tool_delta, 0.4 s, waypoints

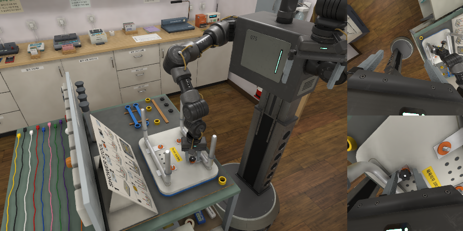R 85 813 722, 0 100 0, -100 0 -4, 41. L 385 319 574, 0 100 0, -96 0 29, 110. Base. Camera 876, 0 61 79, 100 1 0

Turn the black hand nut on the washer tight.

R500500500500500429481 L500499500 B500500500
